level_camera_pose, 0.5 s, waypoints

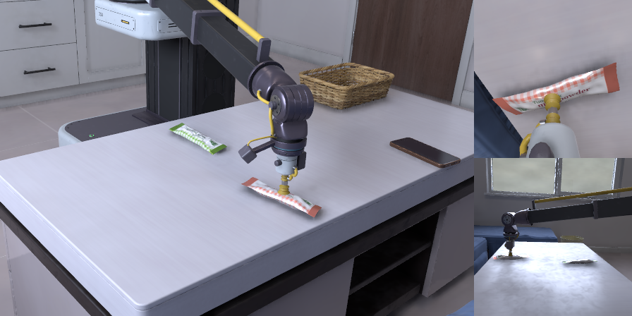R 117 515 1003, 0 100 0, -68 0 73, 0. Camera 528, 2 40 92, 100 -5 0
R529629501500600500432500573000

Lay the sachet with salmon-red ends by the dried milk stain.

R524615503512596475434526570000
